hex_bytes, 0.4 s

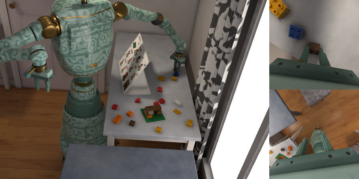R -411 955 1241, 0 100 0, -96 0 28, 45. L 422 1248 1975, 0 100 1, -47 -1 88, 31. Base. Camera 1265, 4 60 80, 100 -7 0

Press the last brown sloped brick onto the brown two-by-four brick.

80080080080080080096281E7EF76B7F97FD8A9D03800800800
